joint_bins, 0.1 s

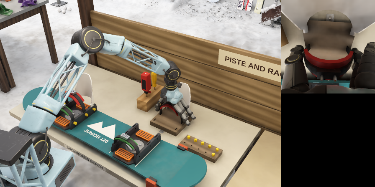R joints 8 55 -34 84 36 52 53, 738 -374 59, 0 0 -100, -28 -96 0, 152, tips 0 -93 176, 30 121 160, 0 90 178, -30 124 158. Torso joints 544. Base. Camera -652 -810 1239, 75 33 -58, 36 -93 -6

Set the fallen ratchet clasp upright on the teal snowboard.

128 126 127 128 127 130 129 255 128 128 128 128 129 128 128 128 128 128 128 128 128 128 128 128
